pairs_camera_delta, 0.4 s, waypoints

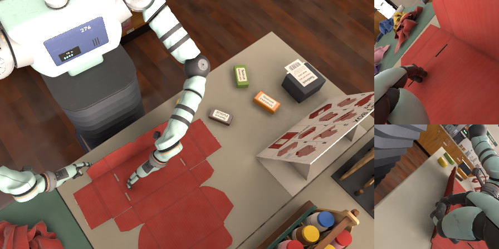R -382 181 1115, 17 34 93, 83 -55 5, 0, tips 28 66 79, 24 92 102, 5 33 54. L -151 189 1160, -3 46 89, 81 -51 29, 81, tips 13 32 88, 18 -110 90, 4 -111 91. Base. Camera 1123, 1 -44 -90

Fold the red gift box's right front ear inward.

R: position x=+17 y=+26 z=-5 rotation rx=+1.3 ry=+1.1 rz=-0.6 thumb thumb_x=+0 thumb_y=+0 thumb_z=+0 index index_x=+0 index_y=+0 index_z=+0 middle middle_x=+0 middle_y=+0 middle_z=+0 | L: position x=+1 y=+5 z=+14 rotation rx=+1.1 ry=+0.5 rz=-0.3 thumb thumb_x=-1 thumb_y=-10 thumb_z=+8 index index_x=+0 index_y=+0 index_z=+0 middle middle_x=+0 middle_y=+17 middle_z=+8 | base forward=+0 left=+0 turn_left=+0.0
